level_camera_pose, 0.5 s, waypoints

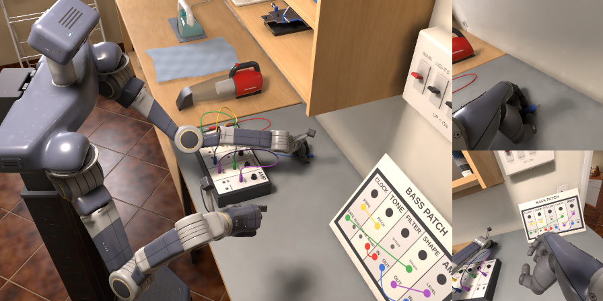R 18 931 807, 1 62 79, 100 1 -1, 9, tips 17 30 107, 18 64 108, 6 43 74, -10 40 66, -21 39 59. L 267 1207 1283, 50 87 -5, -10 0 -100, 9, tips 18 -30 106, 18 -64 107, 6 -43 74, -10 -40 66, -21 -39 59. Base. Camera 2053, -2 67 74, 100 3 0
R505733452501562579600501499009t500500500i500500500m500500500r500500500l500500500 L567802571550587495490500400009t500500500i500500500m500500500r500500500l500500500 B500500500

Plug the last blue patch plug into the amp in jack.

R505733452501562579600501499010t499499500i499500500l501499499 L567802571550587495489500401002t500496500i501504500m500499499r500500499
